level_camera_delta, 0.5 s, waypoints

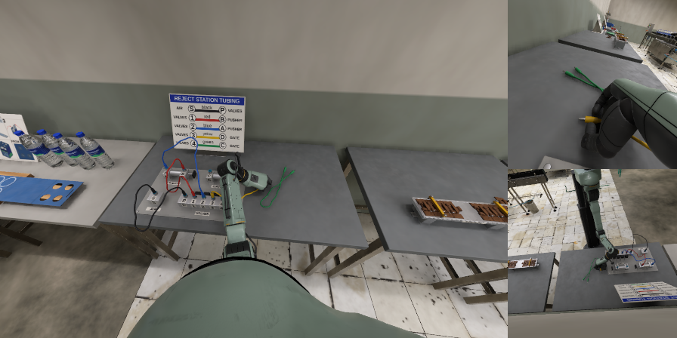R 32 739 562, 9 92 38, 98 0 -22, 11, tips 23 34 128, 23 77 131, 8 52 85, -13 48 75. Base. Head -15 48. Camera 737, 0 74 67, 100 0 0

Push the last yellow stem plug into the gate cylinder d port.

R500501501500500500492t499505500i501493500m500500504r500500505 B500500500
